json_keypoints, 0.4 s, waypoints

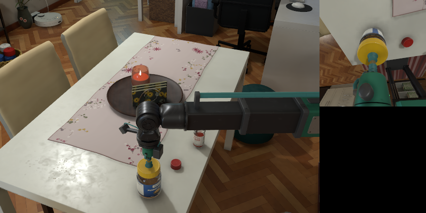R 745 303 865, 0 0 -100, 2 -100 0, 0. Camera 453 943 1607, 30 -75 -59, -93 -37 0
{"arm": {"points": [744.0, 302.8, 985.3, 744.4, 313.4, 865.3, 744.8, 293.4, 865.2]}}

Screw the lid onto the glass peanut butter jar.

{"arm": {"points": [743.7, 303.4, 972.0, 751.1, 311.0, 852.0, 737.9, 296.0, 851.9]}}
